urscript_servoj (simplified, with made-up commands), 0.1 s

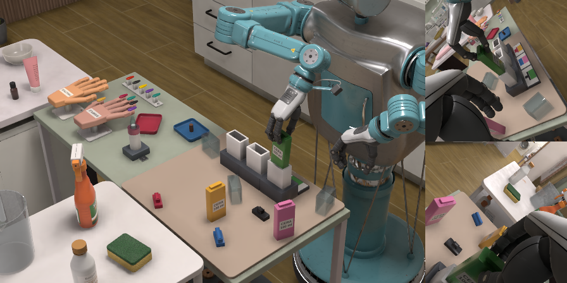R joints 118 2 -90 107 69 -99 100, 460 51 210, 1 -9 -100, 100 1 1, 18, tips 16 30 124, 21 63 125, 4 62 126. L joints 104 79 -75 119 117 -71 -33, 424 269 219, 0 0 -100, -29 96 0, 46, tips 15 -16 124, 21 -77 125, 4 -77 126. Torso joints 200. Base. Camera 1556 1146 1279, -51 -64 -57, -77 63 -3
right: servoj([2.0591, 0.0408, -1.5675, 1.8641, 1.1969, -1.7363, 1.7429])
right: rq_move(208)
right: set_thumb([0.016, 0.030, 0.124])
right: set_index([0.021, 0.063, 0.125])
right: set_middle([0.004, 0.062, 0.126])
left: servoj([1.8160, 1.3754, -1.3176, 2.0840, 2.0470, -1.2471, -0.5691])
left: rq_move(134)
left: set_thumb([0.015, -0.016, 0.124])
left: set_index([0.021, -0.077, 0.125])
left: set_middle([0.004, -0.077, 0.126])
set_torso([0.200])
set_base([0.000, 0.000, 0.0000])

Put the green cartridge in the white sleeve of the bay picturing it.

right: servoj([2.0408, 0.0843, -1.5629, 1.9133, 1.1751, -1.7116, 1.7702])
right: rq_move(247)
right: set_thumb([0.018, 0.052, 0.116])
right: set_index([0.021, 0.050, 0.120])
right: set_middle([0.004, 0.054, 0.122])
left: rq_move(135)
left: set_thumb([0.015, -0.017, 0.124])
left: set_index([0.021, -0.076, 0.125])
